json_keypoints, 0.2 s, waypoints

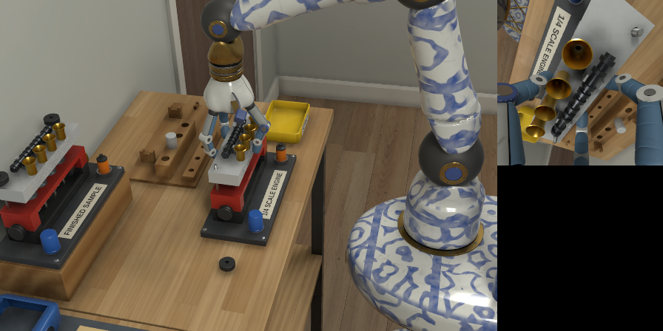R 455 32 123, 0 0 -100, 100 0 0, 66, tips 0 -45 146, 32 22 146, -32 22 146. Base. Camera 105 1057 872, 24 -77 -60, -96 -26 -5
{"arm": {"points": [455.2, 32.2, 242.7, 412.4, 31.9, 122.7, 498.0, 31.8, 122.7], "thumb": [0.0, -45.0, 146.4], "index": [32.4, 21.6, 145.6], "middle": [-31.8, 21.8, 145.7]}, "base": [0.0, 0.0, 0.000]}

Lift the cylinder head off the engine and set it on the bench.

{"arm": {"points": [455.3, 32.2, 242.6, 419.9, 32.2, 122.6, 490.7, 31.6, 122.6], "thumb": [0.0, -28.8, 143.5], "index": [25.6, 10.2, 143.8], "middle": [-24.8, 8.7, 143.0]}}
